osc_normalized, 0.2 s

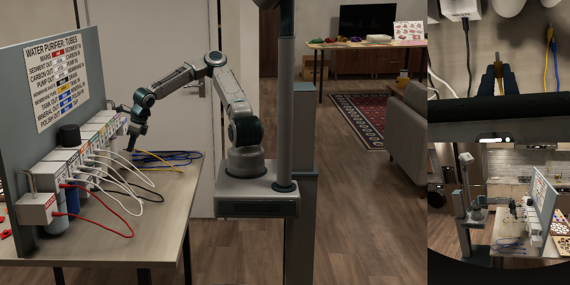R 536 -78 163, 35 0 -94, 3 -100 1, 13. Base. Camera 22 1564 768, 10 -94 -33, -100 -9 -4

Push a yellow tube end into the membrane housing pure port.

[0.083, 0.195, 0.143, 0.012, -0.002, -0.020, 1.00, 0.000, 0.000, 0.000]
